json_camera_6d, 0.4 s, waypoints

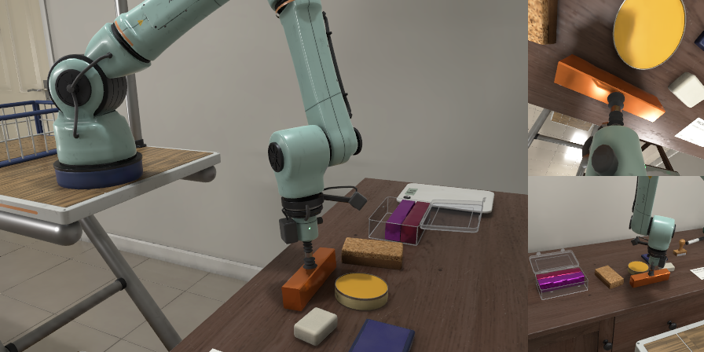R 79 154 760, 13 97 22, 24 18 -95, 0. Camera 395, -3 -96 -27
{"arm": {"position": [0.079, 0.154, 0.760], "rotation": [0.962, -0.175, 0.210, 0.241, 0.184, -0.953], "gripper": 0.000}}

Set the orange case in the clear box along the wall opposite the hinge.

{"arm": {"position": [0.099, 0.077, 0.762], "rotation": [0.946, -0.261, 0.194, 0.227, 0.101, -0.969], "gripper": 0.000}}
